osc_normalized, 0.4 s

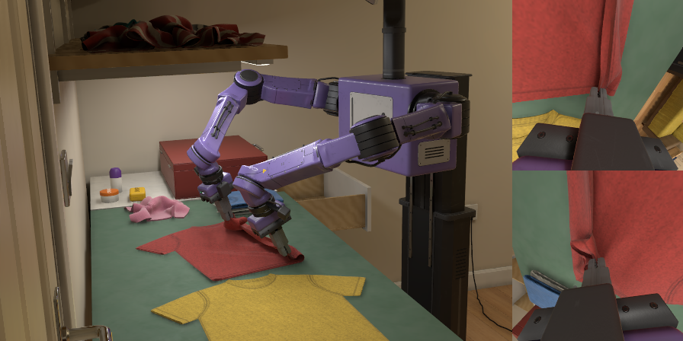R 487 -216 846, -33 -9 -94, 91 23 -35, 3. L 454 72 821, -41 2 -91, -91 3 41, 3. Base. Camera 1212 1486 1398, -43 -88 -22, -90 44 -4

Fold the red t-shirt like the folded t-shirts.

[0.102, -0.002, -0.158, -0.029, 0.085, 0.229, 0.89, 0.044, 0.001, -0.062, 0.015, 0.101, 0.002, 0.90, 0.000, 0.000, 0.000]
